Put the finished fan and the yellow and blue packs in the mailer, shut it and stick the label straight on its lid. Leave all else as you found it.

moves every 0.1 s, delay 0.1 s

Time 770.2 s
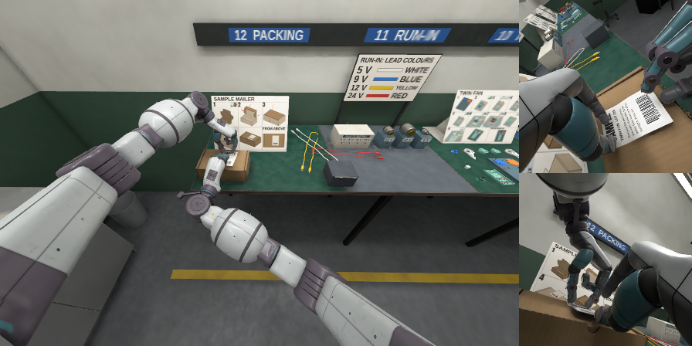C545 R457633397516548586529414543007t522539653i524578655m508554593e541644280 L459637427500600500400500506010t521464653i524421654m509446592e404577326 E500546

R499501495
R499499492
R499497486
R501494479
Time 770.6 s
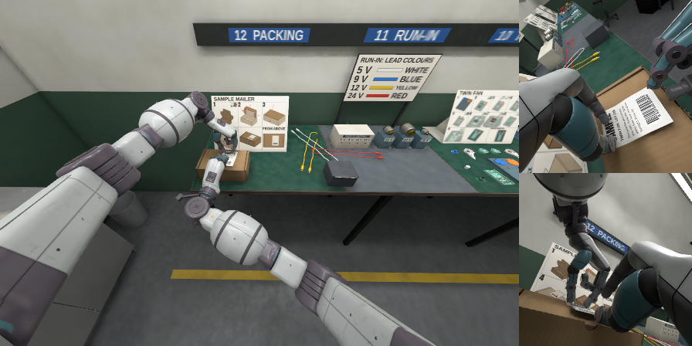C545 R457632395516548586529414543007t522539653i524578655m508554593e542644279 L459637427500600500400500506010t521464653i524421654m509446592e404577326 E500546

R504491473
R511488469e516509486 L498506496
R520485467e524509485 L498506490
R528482468e529508484 L498506483
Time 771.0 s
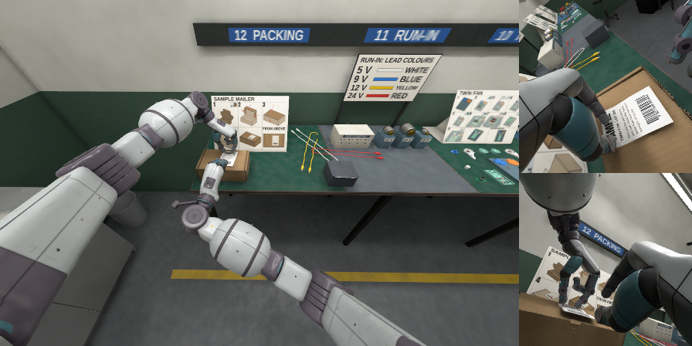C546 R459628383515549586529414543007t522539653i524578655m508554593e546648274 L459637426500600500400500505010t521464653i523421654m509446592e403577326 E500546

R531481468e529507483 L498506480
R530482469e528506483 L497506479
R528484471e525505484 L498506480t500501500i499497500m500500501
R524486477e521504487 L498507480
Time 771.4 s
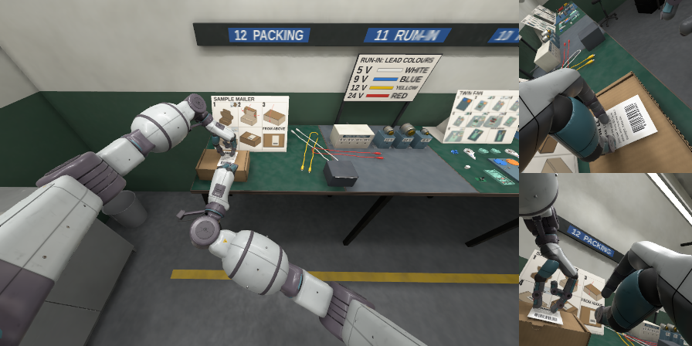C546 R472620369515549586529415543007t522539653i524578655m508554593e559651266 L459637419500600501400500505011t521464653i523421655m509446592e394580321 E500546

R517490484e515502491 L498506480
R510494491 L498506479i499497501
L498506480
L498506480
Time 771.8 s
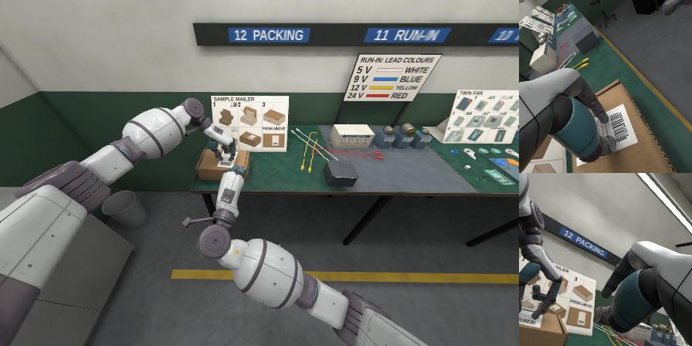C546 R480616361515549586529414543007t522539653i524578655m508554593e566652262 L458638411500600501400500505012t521465653i523419654m509446592e386582315 E500546

L498506481
L498506486
R500500500
L499501497e497496500
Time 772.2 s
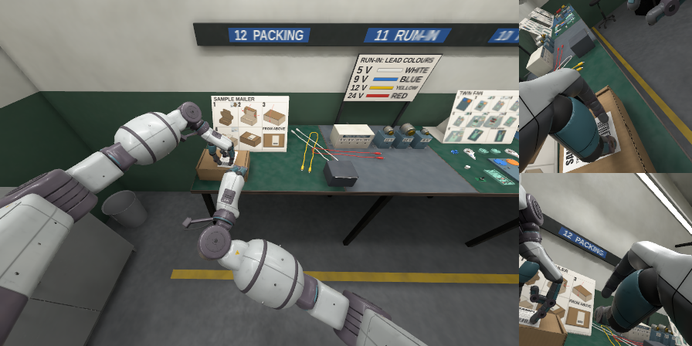C546 R480616361516548586529414543007t522539653i524578655m508554593e566652262 L458638404500600501400500505013t521465653i523418655m509446592e380584311 E500546

L499492499
L499484499
L500479499i500501500
L500485499
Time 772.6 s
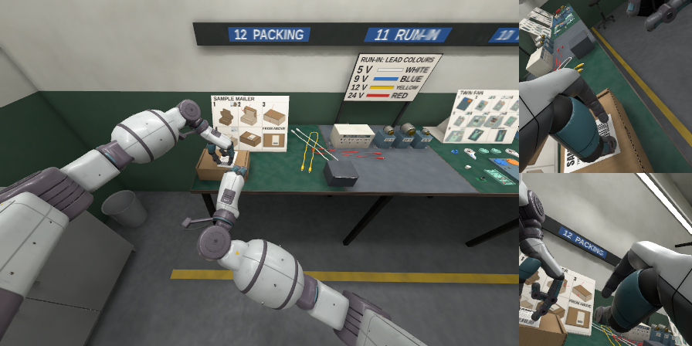C546 R480615360516548586529414543007t522539653i524578655m508554593e566652261 L457633403500600501400500505013t521465653i523417655m509446592e379581310 E500546

hold
hold
hold
L500500500
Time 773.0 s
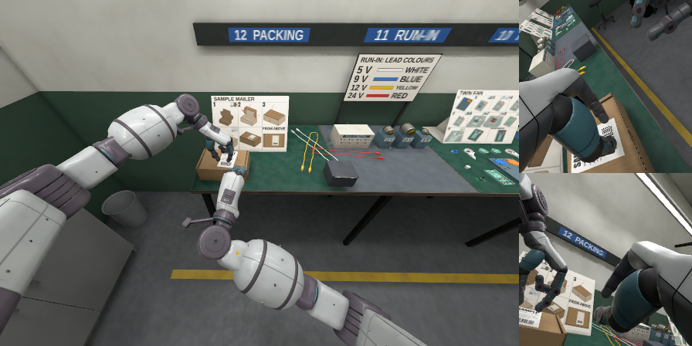C546 R480615360516548586529414543007t522539653i524578655m508554593e566652261 L457630403500600500400500506013t521465653i523418655m509446592e379580311 E500546

hold
hold
R501500499
hold
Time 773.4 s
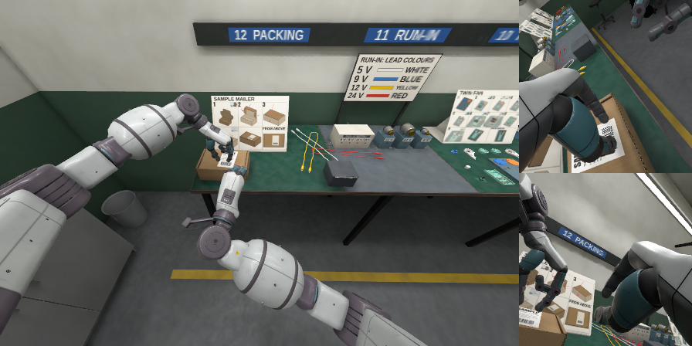C546 R480615360516548586529414543007t522539653i524578655m508554593e566652262 L457630403500600500400500506013t521465653i523418655m509446592e379580311 E500546

hold
hold
Rt499496500i499504500 L500491498t501504501i500497500
Rt500493500i499507500 L497481496t500507501i499494500
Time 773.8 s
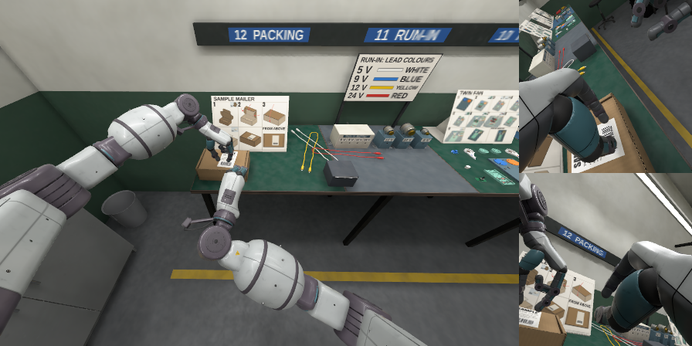C546 R480615360516548586529414543007t522538653i524578655m508554593e566652261 L457630402500600500400500506013t521465653i523418655m509446592e379580311 E500546

Rt500490500i499510500 L483475495t500510500i499491499
Rt500489500i499511499 L468476493t500511500i499489500e479486489
Rt500489500i499511499 L457479493t500511500i499489500e475486485
Rt500489500i499511500 L452483493e476489484
